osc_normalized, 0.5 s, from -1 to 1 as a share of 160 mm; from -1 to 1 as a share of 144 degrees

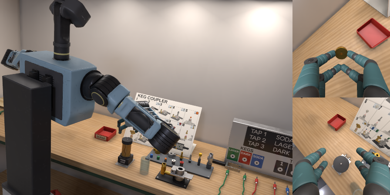R 416 -84 1056, 34 55 -77, 85 -53 0, 72, tips 19 -44 131, 19 44 131, -19 44 131, -19 -44 131. L 462 329 1026, 56 12 -82, -29 -90 -33, 23, tips 19 19 130, 19 -19 130, -19 -6 126, -19 5 126. Base. Camera -719 -968 1730, 78 54 -33, 60 -79 11

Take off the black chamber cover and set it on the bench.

[-0.008, 0.005, -0.276, 0.000, 0.000, 0.000, 0.03, 0.000, 0.068, 0.005, 0.000, -0.077, 0.002, 0.000, -0.077, 0.002, 0.000, 0.077, 0.002, 0.000, 0.000, 0.000, 0.000, 0.000, 0.000, 0.87, 0.000, 0.000, 0.000, 0.000, 0.000, 0.000, 0.000, 0.000, 0.000, 0.000, 0.000, 0.000, 0.000, 0.000, 0.000]
